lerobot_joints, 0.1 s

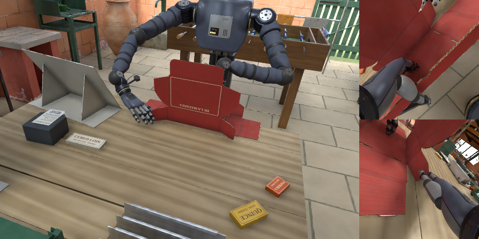R joints 68 34 -91 45 139 -49 -84, 658 -227 772, 7 17 -98, 40 90 18, 30, tips 55 104 74, 27 143 97, 5 153 102, -17 144 98, -40 120 88. L joints 43 30 -64 111 28 -85 55, 476 66 804, -14 3 -99, -97 21 14, 90, tips 15 4 125, 21 -101 126, 4 -102 125, -12 -102 121, -28 -101 104. Torso joints 671. Base. Camera 1594 268 1422, -81 -26 -52, -33 94 5
{"right_j1.pos": 68.0, "right_j2.pos": 34.4, "right_j3.pos": -91.4, "right_j4.pos": 44.7, "right_j5.pos": 139.2, "right_j6.pos": -49.5, "right_j7.pos": -83.8, "right_grip.pos": 31, "right_thumb_x.pos": 55.1, "right_thumb_y.pos": 103.7, "right_thumb_z.pos": 74.4, "right_index_x.pos": 26.6, "right_index_y.pos": 143.2, "right_index_z.pos": 97.0, "right_middle_x.pos": 4.7, "right_middle_y.pos": 153.2, "right_middle_z.pos": 102.2, "right_ring_x.pos": -17.4, "right_ring_y.pos": 144.3, "right_ring_z.pos": 97.5, "right_little_x.pos": -39.6, "right_little_y.pos": 120.4, "right_little_z.pos": 88.5, "left_j1.pos": 43.0, "left_j2.pos": 29.9, "left_j3.pos": -64.4, "left_j4.pos": 111.5, "left_j5.pos": 28.4, "left_j6.pos": -85.2, "left_j7.pos": 54.5, "left_grip.pos": 94, "left_thumb_x.pos": 15.5, "left_thumb_y.pos": 3.9, "left_thumb_z.pos": 124.6, "left_index_x.pos": 21.3, "left_index_y.pos": -101.1, "left_index_z.pos": 125.5, "left_middle_x.pos": 4.3, "left_middle_y.pos": -101.6, "left_middle_z.pos": 124.6, "left_ring_x.pos": -12.4, "left_ring_y.pos": -101.8, "left_ring_z.pos": 121.1, "left_little_x.pos": -27.8, "left_little_y.pos": -101.3, "left_little_z.pos": 104.0, "t1.pos": 671.4, "forward.pos": 0.0, "left.pos": 0.0, "turn_left.pos": 0.0}

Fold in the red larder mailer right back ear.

{"right_j1.pos": 66.8, "right_j2.pos": 41.6, "right_j3.pos": -91.2, "right_j4.pos": 55.2, "right_j5.pos": 137.3, "right_j6.pos": -47.3, "right_j7.pos": -83.2, "right_grip.pos": 30, "right_thumb_x.pos": 55.1, "right_thumb_y.pos": 103.7, "right_thumb_z.pos": 74.4, "right_index_x.pos": 26.5, "right_index_y.pos": 142.9, "right_index_z.pos": 97.1, "right_middle_x.pos": 4.7, "right_middle_y.pos": 152.6, "right_middle_z.pos": 102.9, "right_ring_x.pos": -17.4, "right_ring_y.pos": 144.4, "right_ring_z.pos": 97.5, "right_little_x.pos": -39.8, "right_little_y.pos": 123.0, "right_little_z.pos": 85.5, "left_j1.pos": 43.0, "left_j2.pos": 29.6, "left_j3.pos": -64.4, "left_j4.pos": 110.3, "left_j5.pos": 29.7, "left_j6.pos": -85.2, "left_j7.pos": 53.9, "left_grip.pos": 94, "left_thumb_x.pos": 15.0, "left_thumb_y.pos": 3.6, "left_thumb_z.pos": 124.6, "left_index_x.pos": 21.2, "left_index_y.pos": -101.1, "left_index_z.pos": 125.5, "left_middle_x.pos": 4.2, "left_middle_y.pos": -102.7, "left_middle_z.pos": 125.6, "left_ring_x.pos": -12.5, "left_ring_y.pos": -101.6, "left_ring_z.pos": 121.2, "left_little_x.pos": -27.7, "left_little_y.pos": -101.4, "left_little_z.pos": 104.2, "t1.pos": 670.9, "forward.pos": 0.0, "left.pos": 0.0, "turn_left.pos": 0.0}
